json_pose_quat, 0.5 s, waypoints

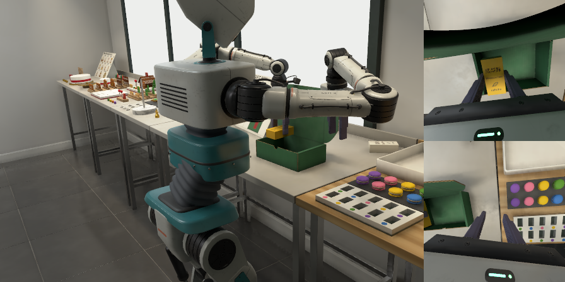R 460 -175 171, 12 5 -99, -25 -97 -8, 50. L 481 136 113, 0 0 -100, 1 -100 0, 53. Base. Camera -600 -1045 582, 51 81 -30, 83 -55 -6
{"right": {"position": [0.460, -0.175, 0.171], "rotation": [0.035, -0.990, 0.128, -0.058], "gripper": 0.050}, "left": {"position": [0.481, 0.136, 0.113], "rotation": [0.000, 1.000, 0.004, -0.001], "gripper": 0.053}, "base": [0.000, 0.000, 0.000]}

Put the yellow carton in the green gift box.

{"right": {"position": [0.460, -0.176, 0.171]}, "left": {"position": [0.481, 0.137, 0.065], "rotation": [0.001, 1.000, 0.008, -0.001], "gripper": 0.051}}
